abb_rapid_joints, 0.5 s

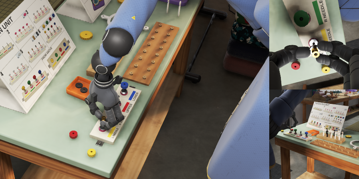R joints 125 -4 -108 110 -58 26 35, 535 238 924, 0 0 -100, -99 16 0, 11, tips 0 -19 158, 15 15 161, -15 15 161. Torso joints 544. Base. Camera -86 1071 2071, 37 -62 -69, -82 -56 6
MoveAbsJ [125.2,-4.0,-108.4,110.4,-58.1,25.7,35.2], vmax, fine, tool0;
g_MoveTo 11.3;
Set_thumb [0.0,-18.7,157.7];
Set_index [15.2,15.3,161.3];
Set_middle [-15.2,14.9,161.3];
Set_torso [543.7];
Set_base [0.0,0.0,0.0];

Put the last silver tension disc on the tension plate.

MoveAbsJ [125.0,-4.0,-108.5,110.4,-58.2,25.5,35.1], vmax, fine, tool0;
g_MoveTo 0.0;
Set_thumb [0.0,-15.0,156.4];
Set_index [15.2,9.3,158.4];
Set_middle [-15.2,9.0,158.4];
